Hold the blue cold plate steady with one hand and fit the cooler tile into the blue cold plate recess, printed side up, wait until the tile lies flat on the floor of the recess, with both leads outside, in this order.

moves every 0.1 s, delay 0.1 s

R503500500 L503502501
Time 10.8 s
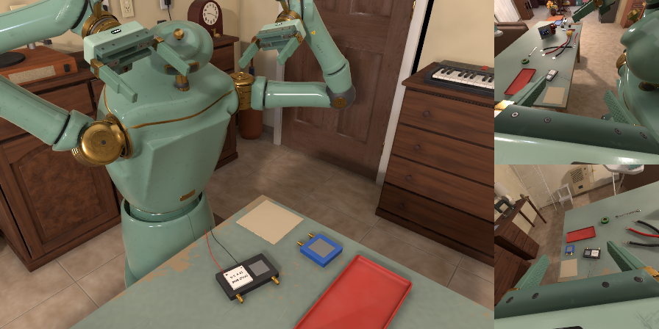C531 R464548400575547452442511420110e364544426 L506556463450544426427525564110e578599515

R498495495
R497497494500503499500
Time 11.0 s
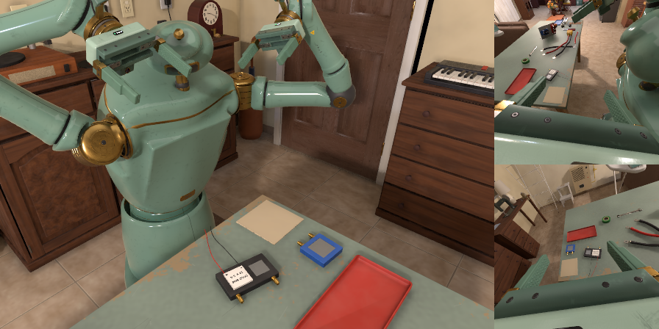C531 R464547399574546452441511420110e363545427 L506556462449544426427524564110e578599515

R495498490502504498500
R491498485503505496500
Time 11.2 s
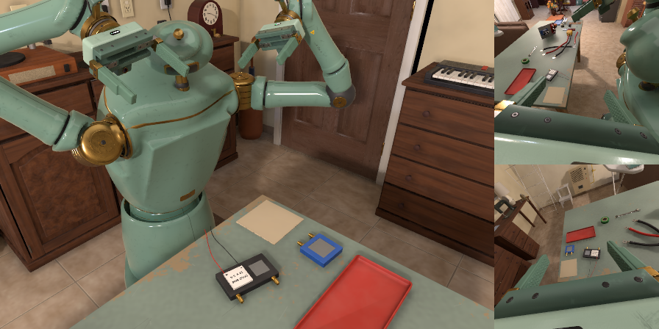C531 R462547397574546451439513422110e363546426 L506556462449544426427524564110e578599515

R486500478505506495500
R483502474506507494500
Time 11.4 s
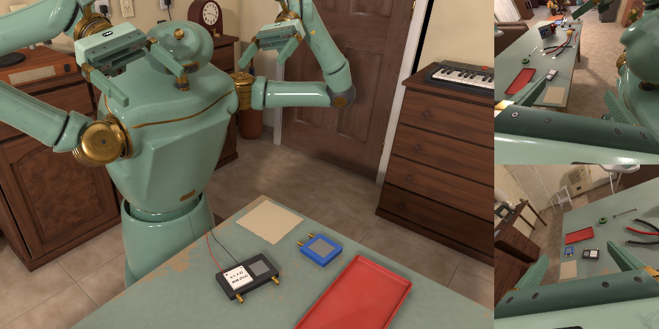C531 R459547393574545450437518424110e360549425 L506556462449544426427524564110e578599515

R481505470508508493500e467551485
R480509467510508492500e468554484
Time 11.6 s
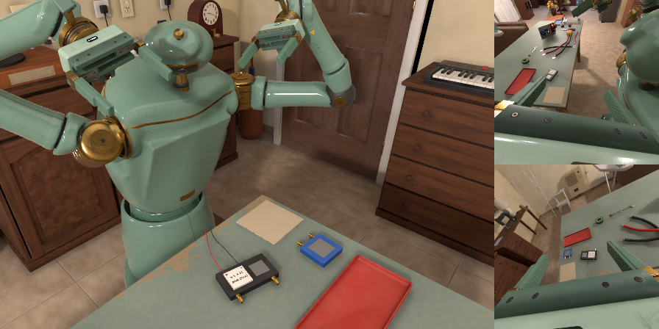C531 R454548387574544449435526429110e357553422 L506556462449544426427524564110e578599515

R482516464512508493500e472557479
R488526462514508495500e478557476
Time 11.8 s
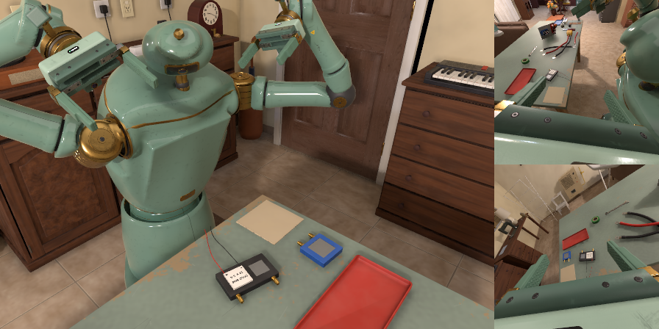C531 R449552380574544449434536435110e354560418 L506556462449544426427524564110e578599515

R495533462515506496500e483556476
R503534467515504497500e487554475
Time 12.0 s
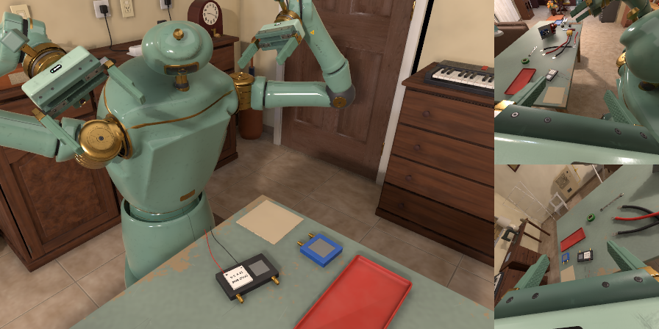C531 R446558372574546451433546441110e352567413 L506556462449544426427524564110e578599515

R512536471515503498500e494550473
R523539475515501499500e500545473
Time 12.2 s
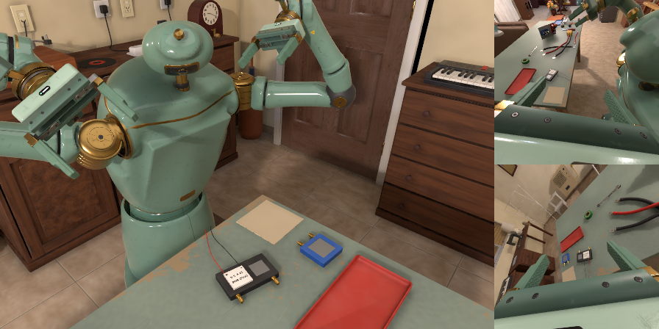C531 R446565367576547455435554447110e353575407 L506556462449544426427524564110e578599515

R532560473516497504500e514563458
R538572481519497511500e525562453
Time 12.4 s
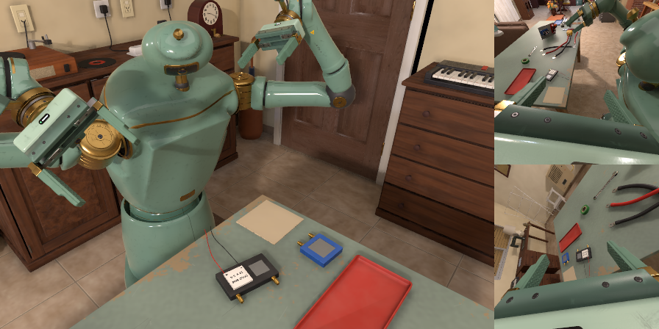C531 R448578360575554461434560455110e357589396 L506556463449544426427524564110e578599515

R547539497513495507500e522530474
R545510505504496504500e505495496 Le493473478
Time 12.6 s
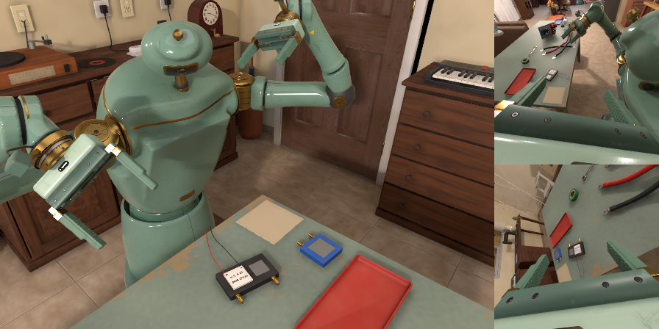C531 R458589360574561473433563459110e369600383 L507556461449544426427524564110e578599515

R544513504500496506500e500486499
R547529505502495511500e506487496 L503502499
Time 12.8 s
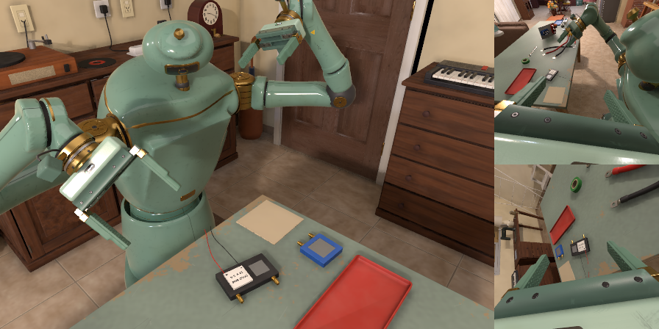C531 R466590362573563474433560457110e376597379 L506556463449544426427525564110e578599516

R544535509502495513500e509491496
R538530512499496514500e508490497
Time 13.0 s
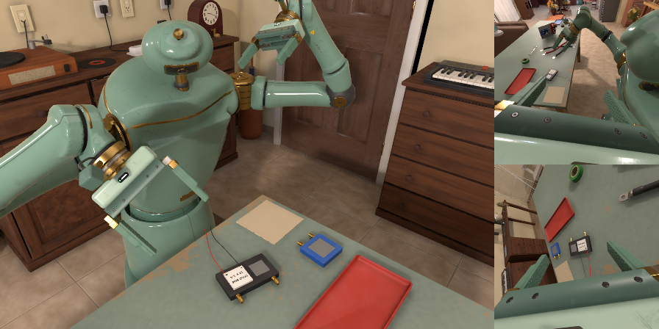C531 R476598364567571478429553455110e384594376 L507556462449544426427524564110e578599515

R534526512496497514500e508487498
R530523509494498514500e506484500
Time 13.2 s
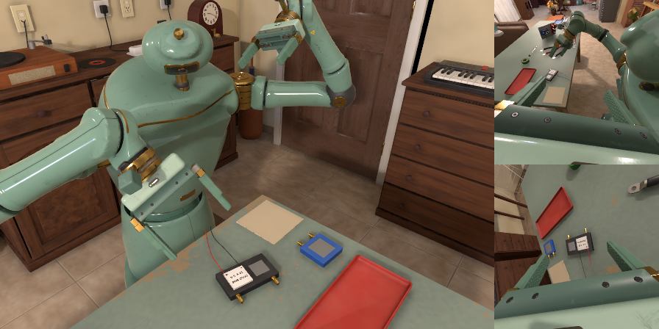C531 R483603367560577477424544451110e393590373 L506556462449544426427524564110e578599516

R524520507492499514500e503485501
R518516505491499513500e501485503
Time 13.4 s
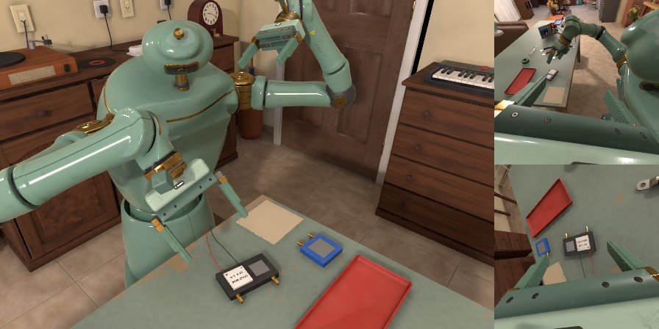C531 R488607369551581472421533448110e400585372 L506556462449544426427524564110e578599515

R514513501490500512500e496484504
R511509499490501511500e492485505
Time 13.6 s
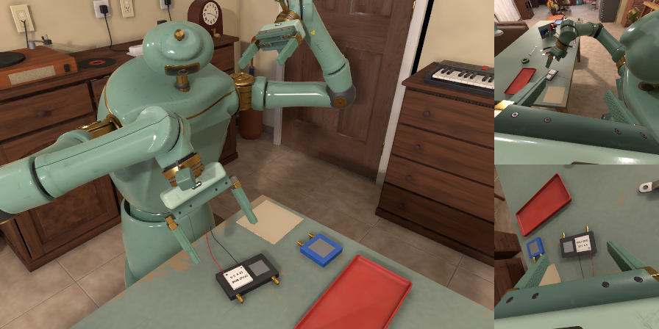C531 R491610369544583466418521446110e406580373 L506556462449544426427524564110e578599515

R508507498490502509500e488486506
R505505496491502508500e483489505
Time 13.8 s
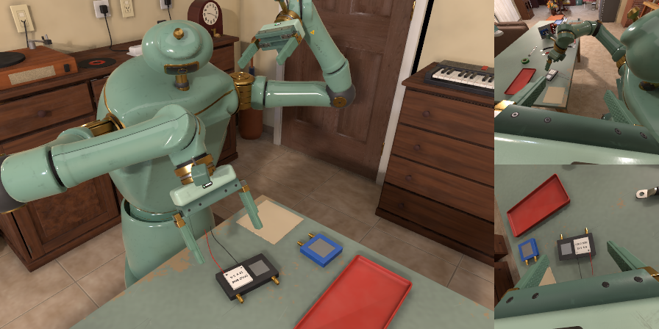C531 R492611369538583460416512446110e410575374 L506556462449544426427524564110e577599516

R503504495493502506500e481494504
R503502495495502505500e478496503
